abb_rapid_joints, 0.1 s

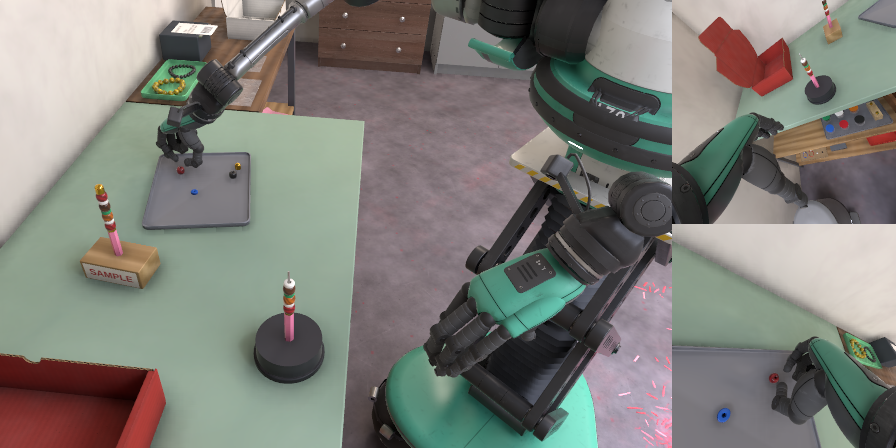R joints 91 87 -113 85 50 -55 91, 417 -650 18, 0 1 -100, 32 -95 -1, 8, tips 18 31 106, 18 63 108, 6 43 74, -10 40 66, -21 39 59. L joints 60 46 -61 127 47 -77 41, 437 52 147, 1 -1 -100, -86 51 -1, 96, tips 15 12 123, 21 -106 124, 4 -106 125, -13 -107 122, -28 -104 102. Torso joints 263. Camera 829 191 617, -55 -54 -64, -72 69 5
T_ROB_R: MoveAbsJ [91.0,87.2,-113.2,84.5,50.1,-54.9,91.4], vmax, fine, tool0;
T_ROB_R: g_MoveTo 7.8;
T_ROB_R: Set_thumb [17.6,30.6,106.5];
T_ROB_R: Set_index [17.9,63.3,107.7];
T_ROB_R: Set_middle [5.9,43.4,73.7];
T_ROB_R: Set_ring [-10.1,40.3,65.7];
T_ROB_R: Set_little [-21.3,39.0,59.2];
T_ROB_L: MoveAbsJ [59.7,46.0,-60.6,126.8,46.7,-76.6,40.9], vmax, fine, tool0;
T_ROB_L: g_MoveTo 96.0;
T_ROB_L: Set_thumb [15.1,12.0,123.1];
T_ROB_L: Set_index [21.1,-105.7,124.2];
T_ROB_L: Set_middle [4.0,-106.2,125.3];
T_ROB_L: Set_ring [-12.5,-106.9,121.5];
T_ROB_L: Set_little [-28.1,-104.4,102.2];
Set_torso [262.6];

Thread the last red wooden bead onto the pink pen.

T_ROB_R: MoveAbsJ [91.1,86.0,-112.7,83.9,50.6,-55.6,91.4], vmax, fine, tool0;
T_ROB_R: g_MoveTo 9.2;
T_ROB_R: Set_thumb [17.6,29.8,106.5];
T_ROB_R: Set_index [17.6,64.1,107.7];
T_ROB_R: Set_middle [5.8,43.5,73.5];
T_ROB_R: Set_ring [-10.1,40.3,65.5];
T_ROB_R: Set_little [-21.1,39.0,58.8];
